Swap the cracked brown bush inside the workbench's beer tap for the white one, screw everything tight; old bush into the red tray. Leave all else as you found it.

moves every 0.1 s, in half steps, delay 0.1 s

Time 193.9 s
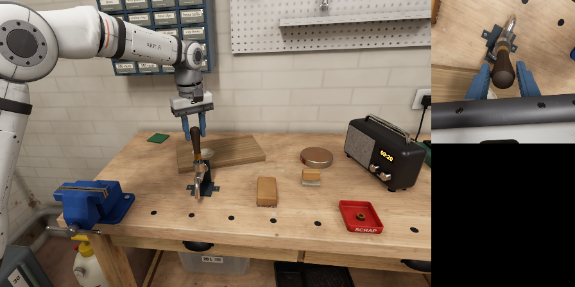C529 R481588418500600499413499450036e430508343

R500500500500372500500
R500500500500372500500
R500500500502372499500
R500498500502372499500
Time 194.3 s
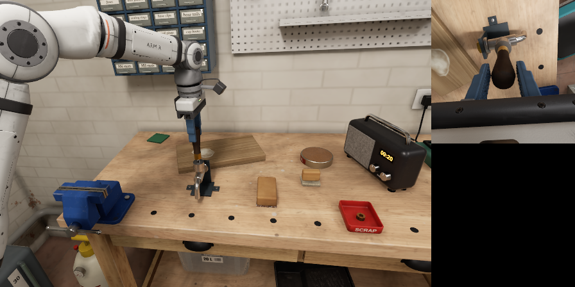C529 R481588418500600499485499401036e431508343

R500498500500382500483
R500500500500422500500
R500500500500476500500
R499500498500542500500
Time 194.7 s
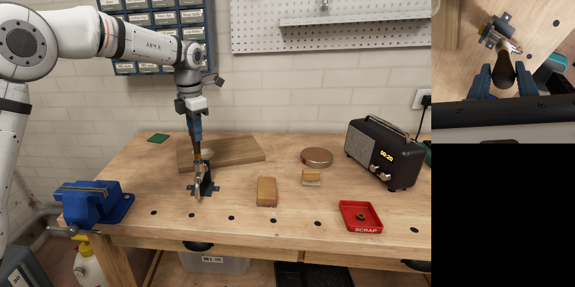C529 R481588418500600499550499414031e430508343

R500500500500592500500
R500500500500618500500
R500500500500624500500
R500500500500624500500
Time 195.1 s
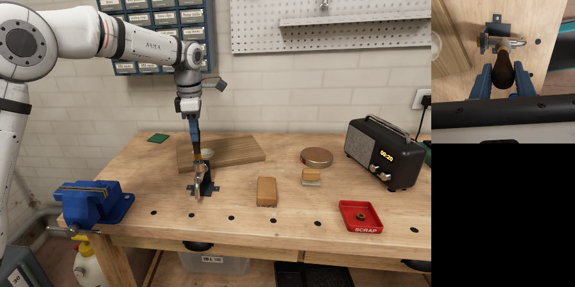C529 R481588418500600499490499401029e430508343

R500500500500624500500
R500500500500624500500
R500500500500624500500
R500500500500624500500
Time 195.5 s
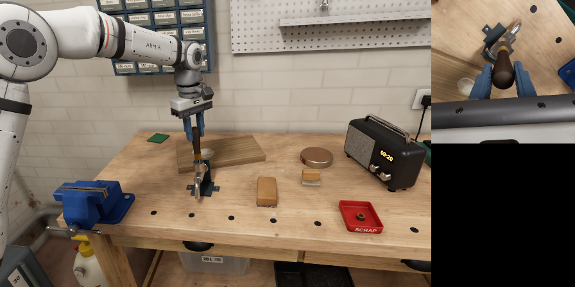C529 R481588418500600499417500444029e430508343

R500500500500624500500
R500500500500624500500
R500500500500624500500
R500500500500624500500
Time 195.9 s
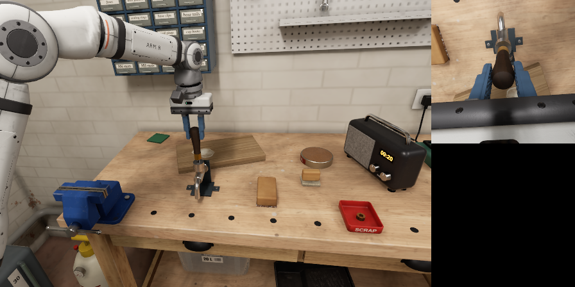C529 R481588418500600499404500528029e430508343

R500500500500624500500
R500500500500624500500
R500500500500624500500
R500500500500624500500
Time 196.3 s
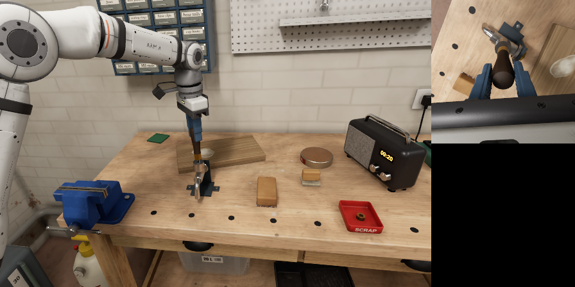C529 R481588418500600499459501591029e431508343

R500500500500624500500
R500500500500624500500
R500500500500616500500
R500500500500576500500
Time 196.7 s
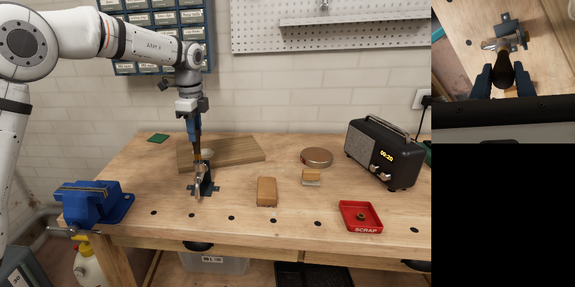C529 R481588418500600499544501590029e431508343

hold
hold
hold
R500500500500520500500
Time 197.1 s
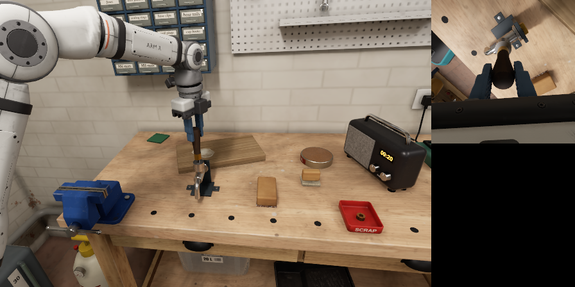C529 R481588418500600499563501578029e431508343

R500500500500540500500
R500500500500552500500
R500500500500552500500
R500498500500552500500
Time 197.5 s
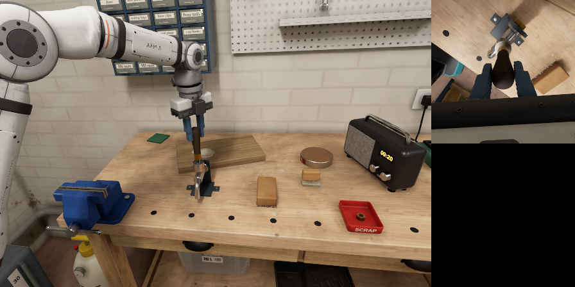C529 R481588418500600499581501559030e431508343

R500498500500550500500
R500498500500534500500
hold
hold
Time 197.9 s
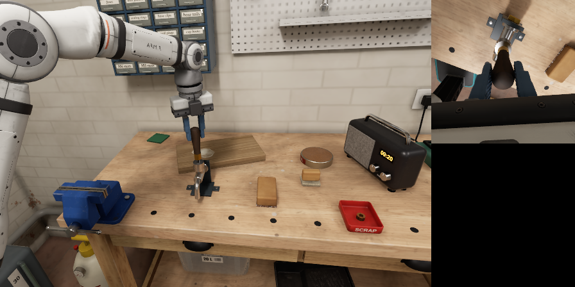C529 R481588418500600499594501535030e431508343

hold
R500498500500502500523
hold
hold
hold
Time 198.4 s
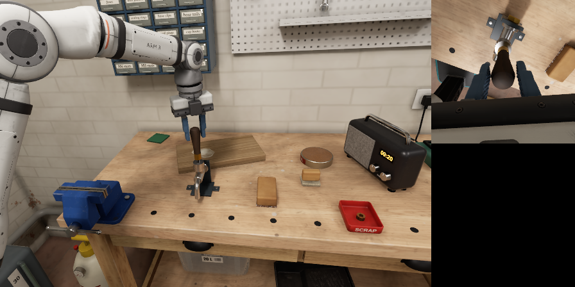C529 R481588418500600499594500535041e431508343

hold
hold
R499488498
R499468498
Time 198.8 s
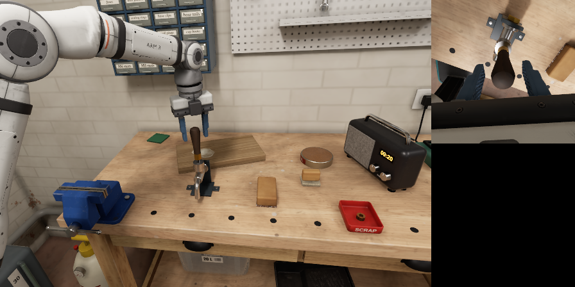C529 R481588418500600499594501534052e431508343

R499442498
R499424498500496500500
R492424486500478500500
R477436465500446500500
